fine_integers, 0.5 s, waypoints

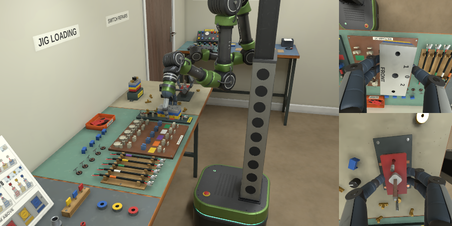R 371 -119 69, 0 0 -100, -100 -5 0, 43, tips 0 -30 145, 12 30 146, -12 29 146. L 256 530 178, 0 0 -100, 0 100 0, 42, tips 0 29 145, 12 -30 146, -12 -30 146. Base. Camera -155 1704 743, 30 -86 -41, -95 -32 -2
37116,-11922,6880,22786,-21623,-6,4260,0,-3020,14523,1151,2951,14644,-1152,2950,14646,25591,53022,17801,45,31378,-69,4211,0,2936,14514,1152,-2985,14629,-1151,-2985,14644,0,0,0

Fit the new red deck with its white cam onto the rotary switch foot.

37132,-11922,5819,22786,-21633,-4,2761,0,-1500,14080,1151,1610,14344,-1151,1609,14345,25587,53014,17891,45,31377,-67,2759,0,844,13890,1152,-1224,14142,-1151,-1254,14219,3,-1,0
